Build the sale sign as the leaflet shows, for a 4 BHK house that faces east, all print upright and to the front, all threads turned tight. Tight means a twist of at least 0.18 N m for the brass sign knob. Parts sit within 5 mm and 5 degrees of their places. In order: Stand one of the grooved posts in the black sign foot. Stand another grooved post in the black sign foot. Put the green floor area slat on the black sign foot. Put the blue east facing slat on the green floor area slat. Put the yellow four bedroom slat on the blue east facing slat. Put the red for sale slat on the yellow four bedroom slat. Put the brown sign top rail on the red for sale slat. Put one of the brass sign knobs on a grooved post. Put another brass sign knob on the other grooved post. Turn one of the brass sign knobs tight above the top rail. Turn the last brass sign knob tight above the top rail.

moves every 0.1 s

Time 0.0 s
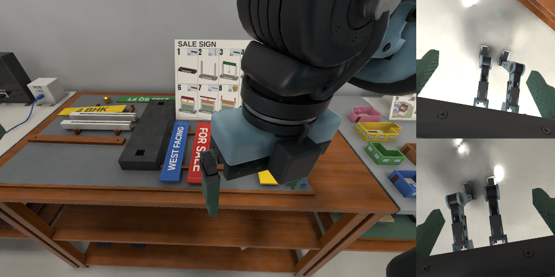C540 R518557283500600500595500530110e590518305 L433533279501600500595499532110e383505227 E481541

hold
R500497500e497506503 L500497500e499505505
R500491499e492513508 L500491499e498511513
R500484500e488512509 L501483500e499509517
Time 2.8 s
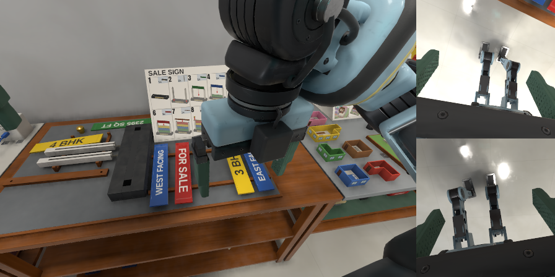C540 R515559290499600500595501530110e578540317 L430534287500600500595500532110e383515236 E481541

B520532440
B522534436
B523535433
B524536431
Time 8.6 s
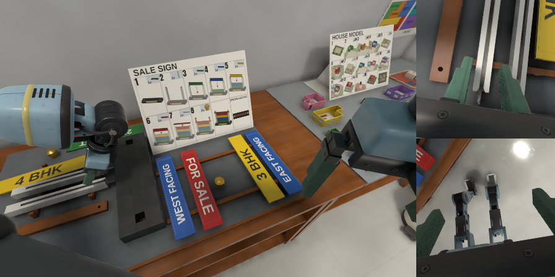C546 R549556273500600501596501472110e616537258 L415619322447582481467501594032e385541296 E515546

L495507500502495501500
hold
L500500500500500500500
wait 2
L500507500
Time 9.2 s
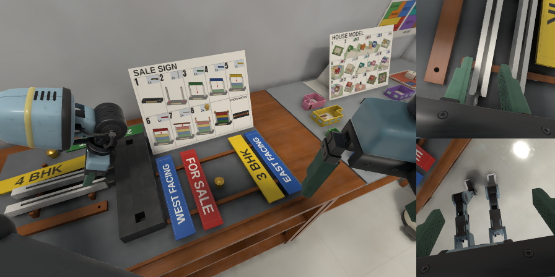C546 R549557273500600501596501472110e616537258 L414621322447582480464500593032e385542296 E515546

L500514500
L499522500
L500525500500499500500
L500522499
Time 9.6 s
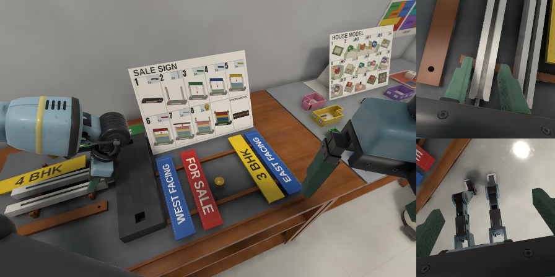C546 R549557273500600501596501472110e616537258 L413629322447582479464500593032e387546297 E515546

L500515499
L500508500
L499509500501501499468
hold
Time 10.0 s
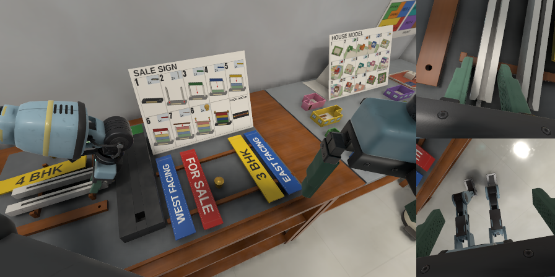C546 R549557273500600501596501472110e616538259 L413631323446581479464500593032e388547299 E515546

L499508500501500499500
hold
hold
hold
hold
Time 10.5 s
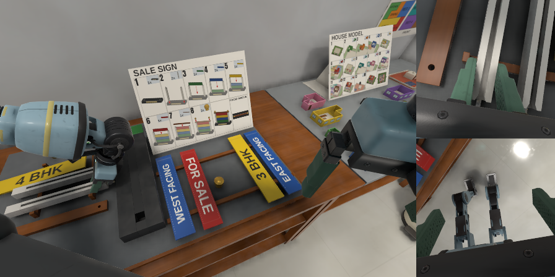C546 R549557273499600501596501472110e616538259 L414631322446581478463501593024e388547299 E515546

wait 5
L497501502
L498492503502500499500
L499480503504498499500
L501470503506495498500
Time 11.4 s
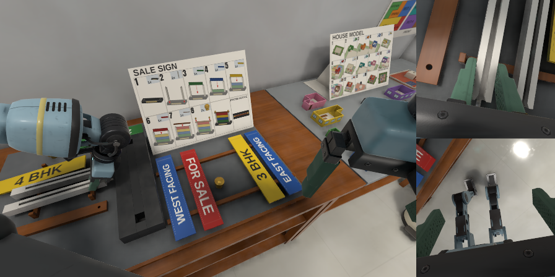C546 R549556273500600500596500473110e616537258 L414627322448583481463498593024e386545296 E515546

L503464504512491495500e483483485
L505460507518486492500
L506453510523482490500
L506448512525479489500
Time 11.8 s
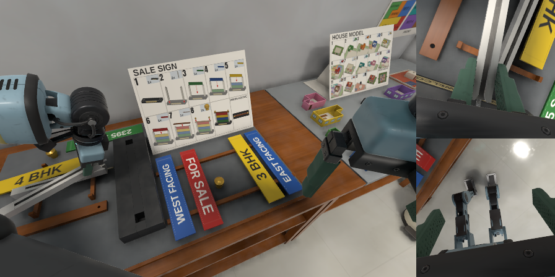C546 R549556273500600501596501473110e616537258 L416610325461592494444481581024e376539287 E515546

L506445512527478489500
L505444512527479489500
L505444513527479489500
L505444513526479489500e491493484
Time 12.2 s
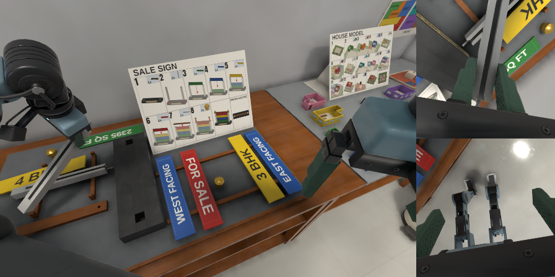C546 R549556273500600501596501472110e616537258 L418586331476594523418468547024e368536276 E515546

L505447513525480489500e494491488
L505452515525481490500
L508463523524481490500
L512474532524481490500
